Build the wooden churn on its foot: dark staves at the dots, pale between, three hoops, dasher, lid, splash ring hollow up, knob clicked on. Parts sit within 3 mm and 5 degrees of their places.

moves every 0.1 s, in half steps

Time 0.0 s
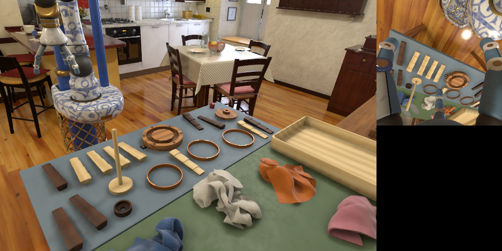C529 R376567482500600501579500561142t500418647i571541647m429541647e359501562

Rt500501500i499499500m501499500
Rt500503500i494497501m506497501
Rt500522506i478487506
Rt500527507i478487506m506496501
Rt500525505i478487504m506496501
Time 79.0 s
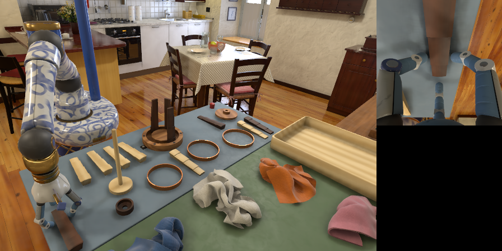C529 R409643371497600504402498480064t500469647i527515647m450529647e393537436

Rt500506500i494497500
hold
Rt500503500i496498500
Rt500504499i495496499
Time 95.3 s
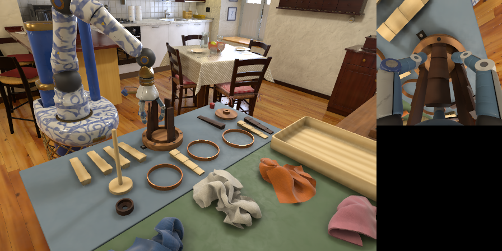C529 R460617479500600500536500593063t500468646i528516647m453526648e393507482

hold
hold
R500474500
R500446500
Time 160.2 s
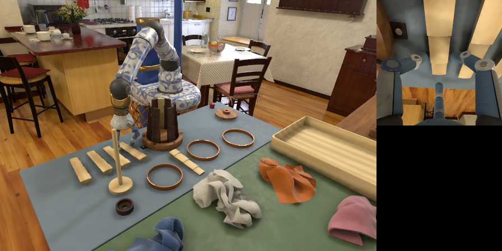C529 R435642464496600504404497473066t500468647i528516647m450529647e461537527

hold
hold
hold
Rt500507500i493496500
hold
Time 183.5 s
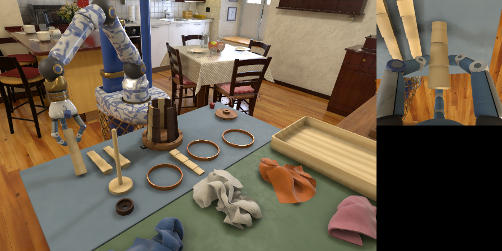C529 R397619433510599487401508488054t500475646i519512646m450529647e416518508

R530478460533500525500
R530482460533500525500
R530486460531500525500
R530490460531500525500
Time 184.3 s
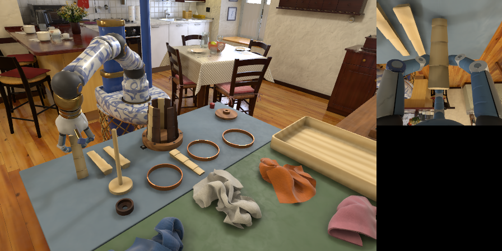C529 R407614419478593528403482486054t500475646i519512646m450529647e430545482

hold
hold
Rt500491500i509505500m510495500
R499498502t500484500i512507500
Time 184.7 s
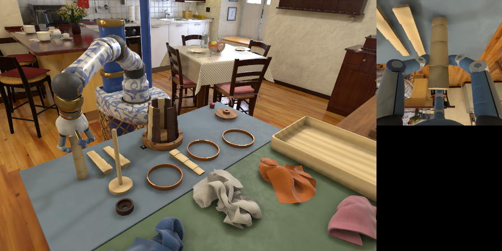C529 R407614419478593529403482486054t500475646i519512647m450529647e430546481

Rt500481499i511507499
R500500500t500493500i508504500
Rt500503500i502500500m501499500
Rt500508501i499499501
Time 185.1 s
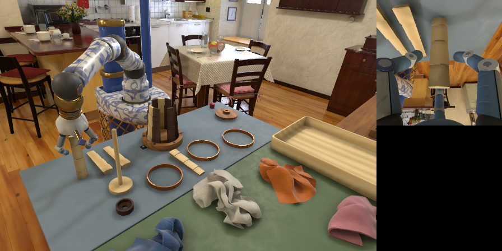C529 R407614419479593529403482486066t500460646i531519646m459524647e430545481

hold
Ri498499500
Ri499499500
hold
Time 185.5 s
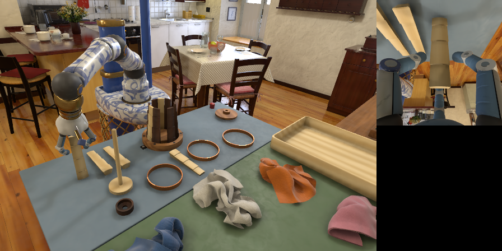C529 R407614419479593529403482486061t500466646i529517647m459524647e430545481

hold
R501504498493500495500
R501508496486502491500
R502514494480502486500
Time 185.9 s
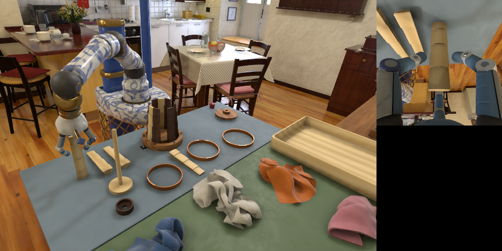C529 R407616418483596523402486488060t500466646i529517647m459524647e429543483

R505518493475502482500
R507516494473504481500
R505514493475504482500
R505512493480502486500
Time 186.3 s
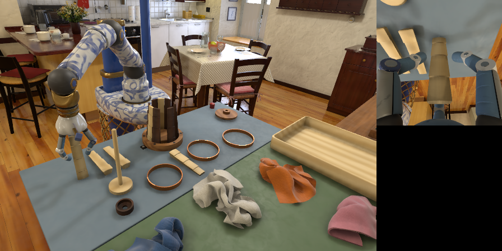C529 R409620416496600505400497492060t500466646i529517647m459524647e426534489

R502510494485502490500
hold
hold
hold
Rt500517500i490494501m514492500
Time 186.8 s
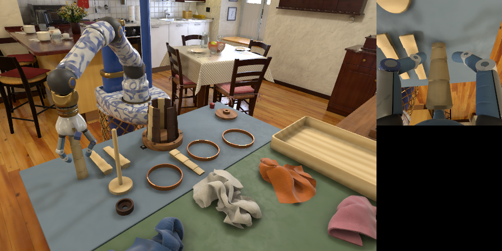C529 R409621416499600500400499492060t500466646i529517647m459524647e425531491

Rm510494503
Rt500515500i489493501m510494503
Ri490494499m511494502
Rm514492499
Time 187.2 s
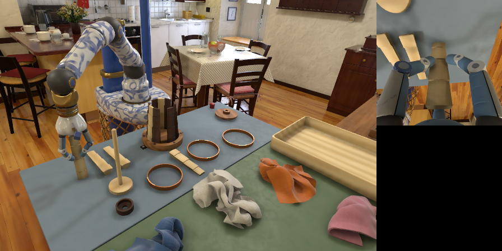C529 R409621416499600500400499492031t500483647i518510648m471517650e425531491

Rt500501500m515491498
Rm513493497
Rm508495498
Rt500501500m507496498
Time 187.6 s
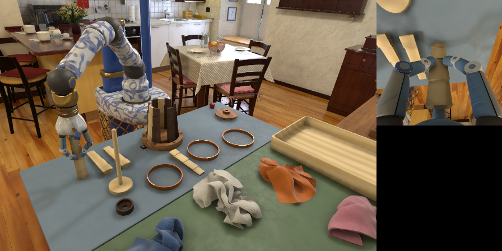C529 R409621416499600500400499492017t500484647i514507647m484509648e425531491

Ri498500499m509494496
Rt500502499i497501499m512492495
Rt500503499i496502499m514491493
R500496500t500504498i494502498m516490491
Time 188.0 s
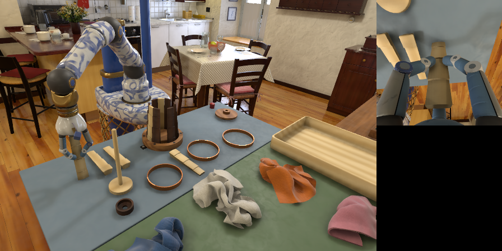C529 R409621416499600500400499492016t500484647i515507647m486508648e425531491

R500478500t500505498i493503498m517489490
R503456503
R524442511501496498500
R548440520499492497500
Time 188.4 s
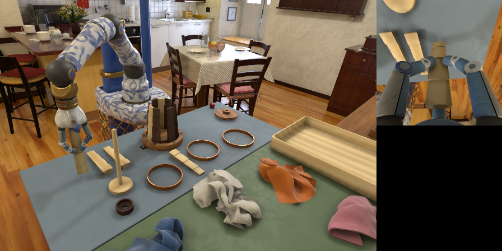C529 R411613416500600500400500491016t500484647i515507647m487508648e426528494

R573456532500488500500
R590472538500486500500
R598482541500484500500
R593484541502484501500
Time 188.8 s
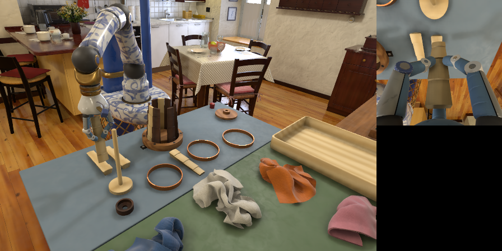C529 R428606424500600499402500481016t500484647i515507647m487508648e433520503

R596482540503484499500e523474534
R598480541501484498500
R593482541501484498500
R597482543500484500500
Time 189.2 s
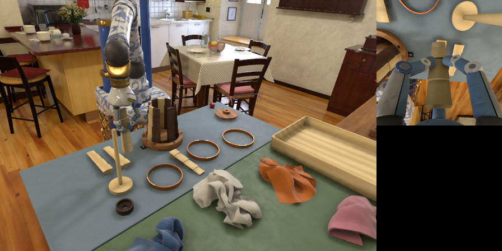C529 R449602433500600499405500470016t500484647i515507647m487508648e439514511

R594482540502486501500
R594480540503486499500
R594482540501484498500
R593484543501484498500
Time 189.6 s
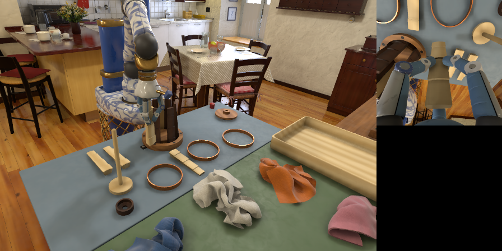C529 R467599441500600500408500461016t500484647i515507647m487508648e444512516

R592484550500484500500
R588488556500484500500
R580492564501484498500
R576494571501484498500
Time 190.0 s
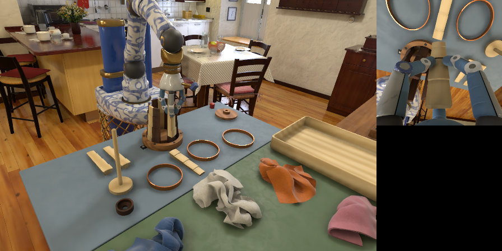C529 R489596454500600499414500448016t500484647i515507647m487508648e449510522

R569496573501486498500
R561498570500486500500
R545500556502490501500
R531500537503492499500
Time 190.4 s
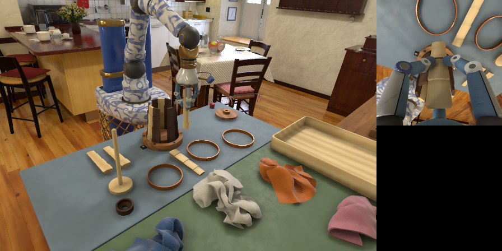C529 R501595469500600499420500440016t500484647i515507647m487508648e451508528

R517500517
hold
R500498500
hold
hold
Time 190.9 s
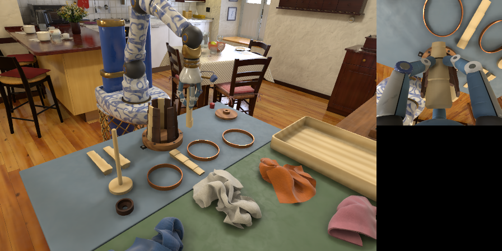C529 R504595471501600500421501439016t500484647i515507647m487508648e451507529

R500500500
R490502505
R470502512
R454508519
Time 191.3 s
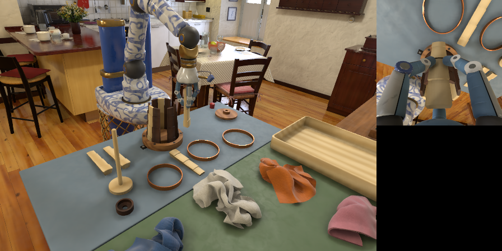C529 R500596473501600500421501439016t500484647i515507647m487508648e449506531

R447518521
R459536517
R478556509
R493562502
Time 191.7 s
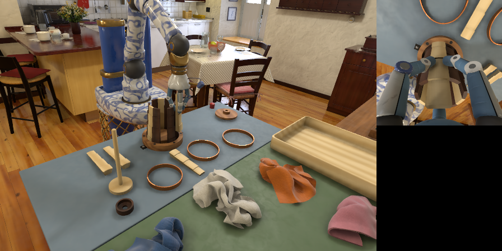C529 R492605476501600500421501439016t500484647i515507647m487508648e446505534

R498552499
R497534501
hold
R500502500
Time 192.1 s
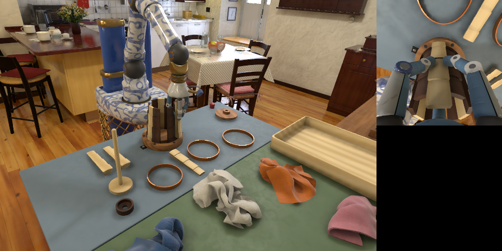C529 R492611476501600500421501439016t500484647i515507647m487508648e448506531

hold
hold
R500500500500500504500
R498504499503498510500
R498506499504498512500
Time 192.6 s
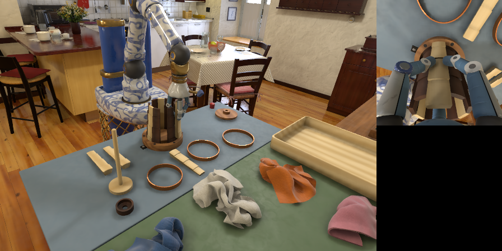C529 R492612476498600501421499438016t500484647i515507647m487508648e449507530

R500506500504500512500e511510481
R502504501504500512500
R502504501505500510500
R503504499504500508500
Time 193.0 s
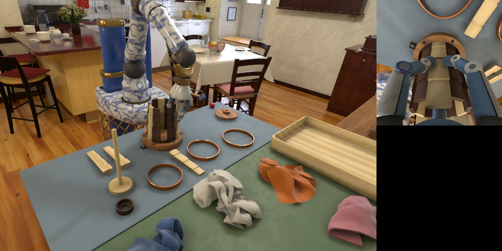C529 R492613476490599504422494438016t500484647i515507647m487508648e452509526

R502504501
R503502499
R503502499
R503502499
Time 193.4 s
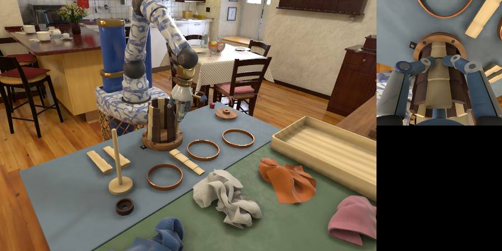C529 R492614476487599505422493438016t500484647i515507647m487508648e453510525

R503502499
R500502500498500499500
R497502501498500495500
R493504502498500493500
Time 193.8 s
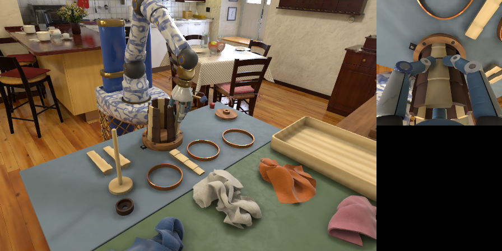C529 R492614476489599504422494438016t500484647i515507647m487508648e453509525

R490504503496500492500
R490506505496500492500
R490506505496500492500
R490506503497500490500
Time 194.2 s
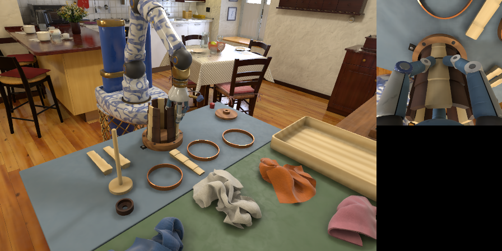C529 R490616476494600502422497438016t500484647i515507647m487508648e450508527

R490506503499500491500
R492506504498500493500
R493506502498500495500
hold
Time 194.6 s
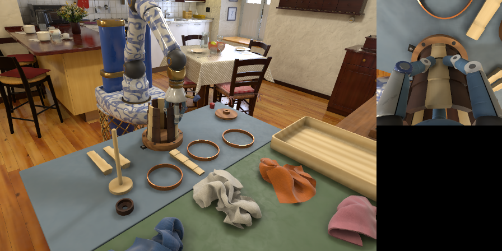C529 R489617477500600500421500438016t500484647i515507647m487508648e448507529

hold
hold
R500500500t500484500i511506500m489507501
Rt500488497i509505499m487508502
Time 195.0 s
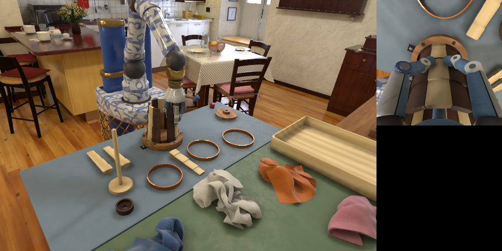C529 R489617477500600500421500438018t500482647i516508647m486508648e448507529

Rt500489496i509505498m485509503
Rt500489498i511507499m484509501
Rt500494502i507505501m486508500
Rt500497503i504503502m487507499
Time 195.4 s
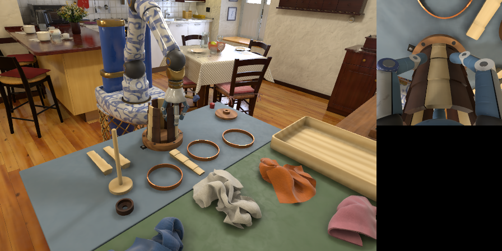C529 R489617477500600500421500438052t500466645i528515646m468519650e448507529

Rm487507498
Ri499500500m487507497
Rt500501500m489506498
hold
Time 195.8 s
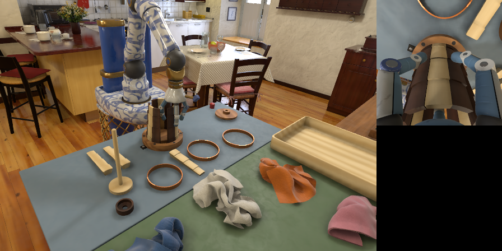C529 R489617477500600500421500438063t500467647i528516647m453527647e448507529

hold
hold
R500476500
R500448500
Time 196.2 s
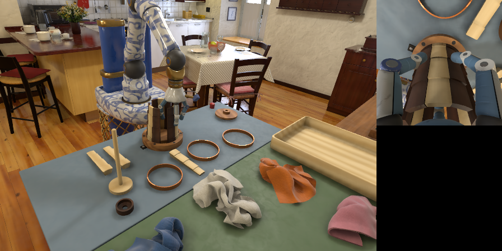C529 R489617477500600500421500438065t500467647i528516646m450529647e447506530

R499420502
R494404498
R472416483500504500500
R445440464502510501500
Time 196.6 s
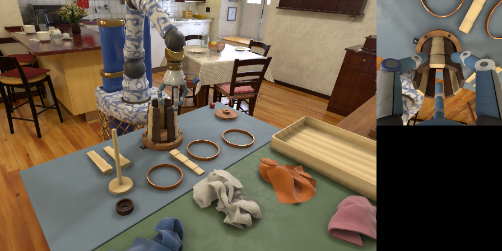C529 R488600476500600500421500438065t500467647i528516646m450529647e443504537

R423468450502514501500
R412490444501516503500
R407500441501516503500
R405504441501516503500
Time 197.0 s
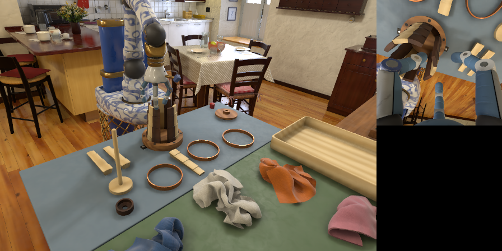C529 R468594464500600501415500448065t500467647i528516646m450529647e440504535

R405512447499516502500
R404522453499516504500
R405532462500516504500
R405542469501518503500
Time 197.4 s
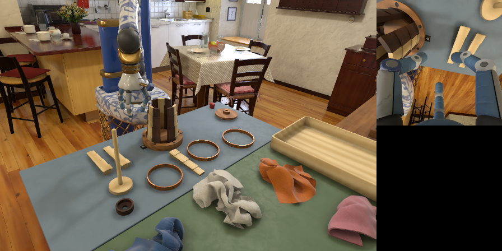C529 R448598453498600502409499459065t500467647i528516646m450529647e438506528

R408552478499518502500
R409558487499516502500
R410562490501516503500e475516463
R412564488501516503500
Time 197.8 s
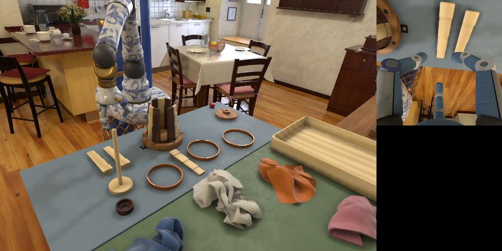C529 R430609450498600503405499469065t500467647i528516646m450529647e434509520

R412562488499514502500
R414564489499514502500
R431572491499512502500
R455576494499508502500
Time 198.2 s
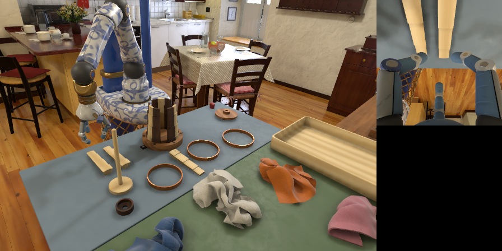C529 R410625447498600504402498481065t500467647i528516646m450529647e428515509

R479566499499504502500
R494550500
R500526500
R500508500
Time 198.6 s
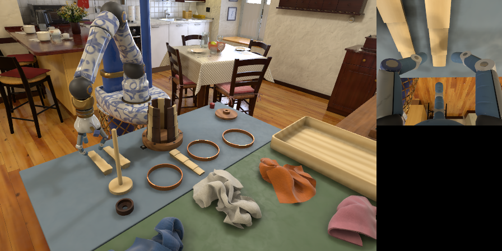C529 R407636447497600504402498483065t500467647i528516646m450529647e427519503

hold
hold
R504512495500498500500
R507526492500496500500
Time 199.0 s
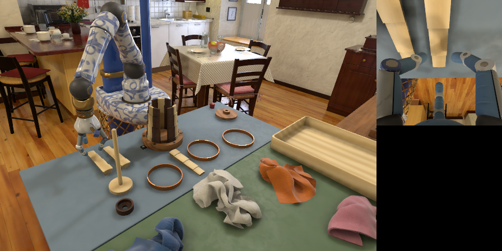C529 R408637447497600504402498482065t500467647i528516646m450529647e427520503

R507532494
R503526499
R500516500
hold
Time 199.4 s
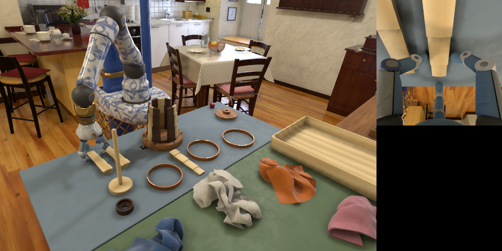C529 R408643446497600504402498481065t500467647i528516646m450529647e427523500

hold
hold
Rt500508500i494496500
hold
Ri494497500
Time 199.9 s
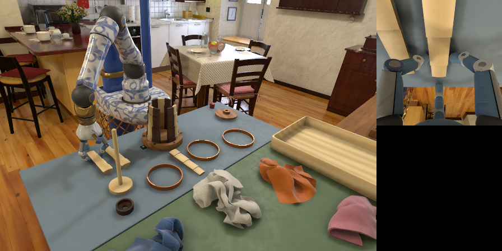C529 R408643446497600504402498481059t500473647i524514646m450529647e427523500

hold
Rt500502500i496498500
Rt500503500i495497500
Rt500504499i494495499
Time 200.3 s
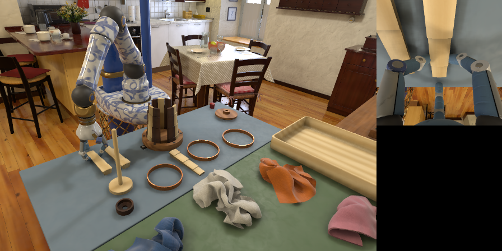C529 R408643446497600504402498481057t500475647i522514647m450529647e427523500

hold
Rt500505498i494494497
Ri495493497
hold
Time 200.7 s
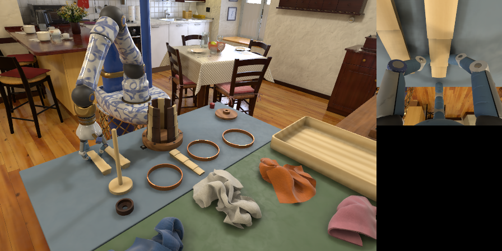C529 R408643446497600504402498481055t500475647i521513647m450529647e427523500

hold
R499488504498500499500
R495476507496500499500
R489470511495500496500
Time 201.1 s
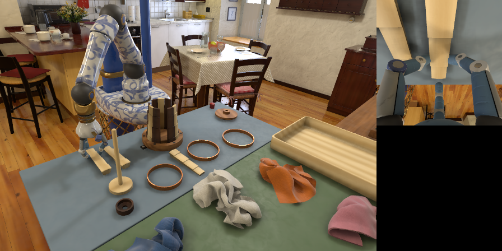C529 R408641447497600502402498481055t500475647i521513647m450529647e426521502

R485468516494500493500
R481468521491500490500
R480468525489500489500
R480470525489500489500
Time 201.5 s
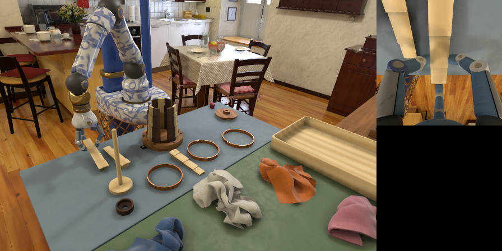C529 R404634451503600496402502481055t500475647i521513647m450529647e422515510

R481470521489500489500
R482472519487500489500
R485474516487500489500
R489474511487500489500
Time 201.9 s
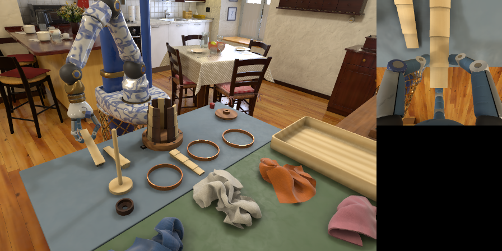C529 R401628454511598486402508481055t500475647i521512647m450529647e418511519

R495474507489500489500
R503474499491500490500
R511476489492500493500
R517476478502500501500
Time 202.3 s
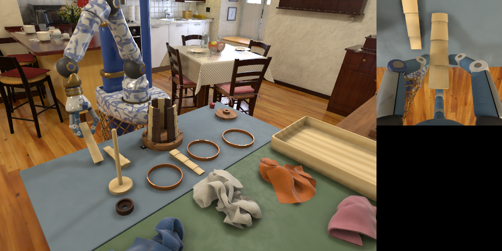C529 R402622454518596479403513480054t500475647i520512647m450529647e417509523

R522476474514500509500e517502489
R529476468523500519500
R530478464527500525500
R533478463531500526500
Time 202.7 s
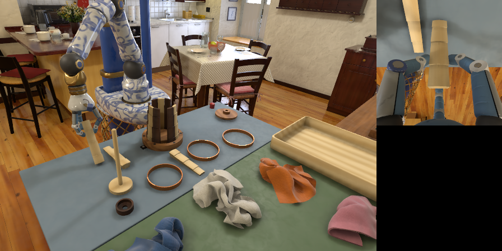C529 R406618449508599491402507481054t500476647i520512647m450529647e422511518

R534480461533500527500
R531486463531500526500
R530490464529500526500
R530496466525500524500
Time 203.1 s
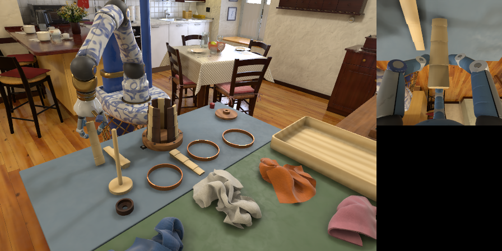C529 R413614441486598517403490480054t500476647i520512647m450529647e430519504

R526502471522500521500
R516502485515500512500
R506502496505500504500
hold
